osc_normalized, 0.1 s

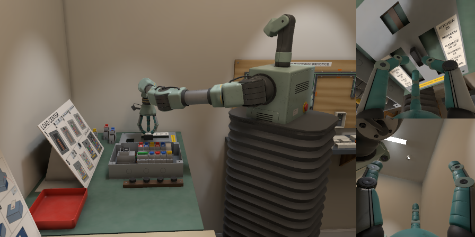R 205 -203 345, -1 15 99, 90 -43 7, 142, tips 0 -82 147, 71 41 147, -71 41 147. L 642 189 74, 0 0 -100, 71 -71 0, 32, tips 0 24 147, 21 -12 146, -20 -12 146. Base. Camera -494 1253 604, 63 -72 -29, -75 -66 1

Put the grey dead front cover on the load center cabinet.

[0.000, 0.000, 0.000, 0.000, 0.000, 0.000, -1.00, 0.000, 0.000, 0.000, 0.000, 0.000, 0.000, 0.000, 0.000, 0.000, -0.002, 0.008, -0.054, -0.001, 0.001, 0.014, 0.55, 0.000, 0.000, 0.000, 0.000, 0.000, 0.000, 0.000, 0.000, 0.000, 0.000, 0.000, 0.000]
